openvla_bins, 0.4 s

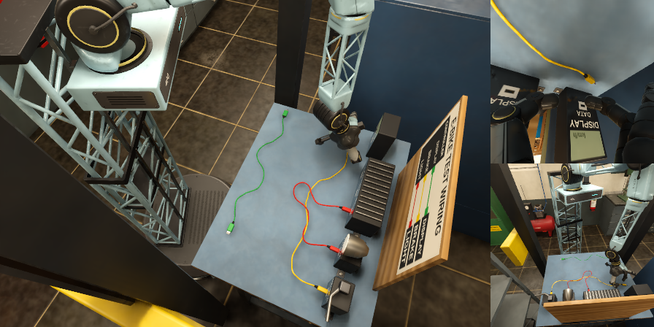R 408 -63 1134, 54 32 78, -9 -90 43, 41, tips 0 -34 157, 30 125 157, 0 31 160, -30 125 157. Base. Camera 1038, -5 -50 -86

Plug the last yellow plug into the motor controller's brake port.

152 105 174 128 117 109 70 128 128 128 128 128 128 128 128 128 128 128 128 128 128 128
